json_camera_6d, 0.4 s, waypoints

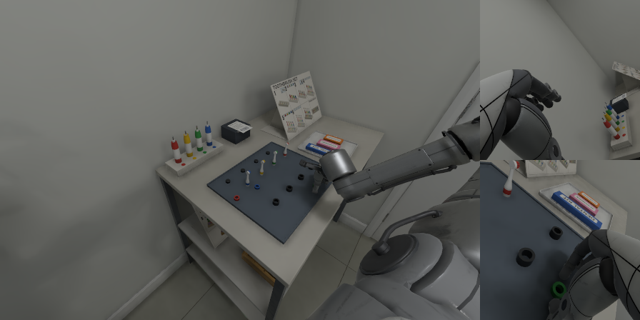R 297 100 757, -7 75 66, 50 -55 67, 17, tips 16 27 122, 17 75 124, 7 47 80, -11 44 71. L -461 9 287, 21 22 95, -29 95 -16, 104, tips 9 10 133, 25 -112 135, 6 -113 135, -11 -113 131. Base. Head -32 37. Camera 551, 0 -80 -61
{"right": {"position": [0.297, 0.100, 0.757], "rotation": [-0.865, -0.378, 0.329, 0.495, -0.548, 0.674], "gripper": 0.017, "thumb": [0.016, 0.027, 0.122], "index": [0.017, 0.075, 0.124], "middle": [0.007, 0.047, 0.080], "ring": [-0.011, 0.044, 0.071]}, "left": {"position": [-0.461, 0.009, 0.287], "rotation": [0.935, 0.241, -0.260, -0.287, 0.945, -0.157], "gripper": 0.104, "thumb": [0.009, 0.010, 0.133], "index": [0.025, -0.112, 0.135], "middle": [0.006, -0.113, 0.135], "ring": [-0.011, -0.113, 0.131]}, "base": [0.000, 0.000, 0.000], "head": [-0.560, 0.647]}

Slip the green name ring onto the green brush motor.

{"right": {"position": [0.297, 0.102, 0.759], "rotation": [-0.866, -0.378, 0.328, 0.495, -0.549, 0.674], "gripper": 0.014, "thumb": [0.016, 0.031, 0.122], "index": [0.018, 0.071, 0.124], "middle": [0.007, 0.047, 0.080], "ring": [-0.011, 0.043, 0.071]}, "left": {"position": [-0.461, 0.010, 0.287], "rotation": [0.935, 0.240, -0.261, -0.287, 0.945, -0.156], "gripper": 0.104, "thumb": [0.009, 0.010, 0.133], "index": [0.025, -0.112, 0.135], "middle": [0.006, -0.113, 0.135], "ring": [-0.011, -0.113, 0.131]}, "base": [0.000, 0.000, 0.000], "head": [-0.559, 0.647]}
